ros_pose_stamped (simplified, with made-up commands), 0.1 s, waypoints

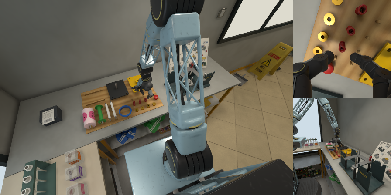R 598 -17 101, -1 0 -100, 90 44 -1, 33, tips 0 -29 176, 30 122 159, 0 27 178, -30 124 157. Base. Head -19 53. Camera 10 179 888, 57 -20 -80, -33 -94 0
pose: {position: {x: 0.5979, y: -0.0166, z: 0.1012}, orientation: {x: -0.529, y: -0.849, z: 0.002, w: 0.003}}
gripper: {position: 0.0333}
thumb: {thumb_x: 0.0000, thumb_y: -0.0292, thumb_z: 0.1756}
index: {index_x: 0.0303, index_y: 0.1223, index_z: 0.1591}
middle: {middle_x: 0.0000, middle_y: 0.0274, middle_z: 0.1777}
ring: {ring_x: -0.0303, ring_y: 0.1240, ring_z: 0.1573}
base: {forward: 0.0000, left: 0.0000, turn_left: 0.000}
head: {pan: -0.335, tilt: 0.927}

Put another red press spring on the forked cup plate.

pose: {position: {x: 0.5973, y: -0.0157, z: 0.0906}, orientation: {x: -0.528, y: -0.849, z: 0.002, w: 0.002}}
gripper: {position: 0.0340}
thumb: {thumb_x: 0.0000, thumb_y: -0.0297, thumb_z: 0.1755}
index: {index_x: 0.0303, index_y: 0.1259, index_z: 0.1556}
middle: {middle_x: 0.0000, middle_y: 0.0273, middle_z: 0.1778}
ring: {ring_x: -0.0303, ring_y: 0.1235, ring_z: 0.1577}
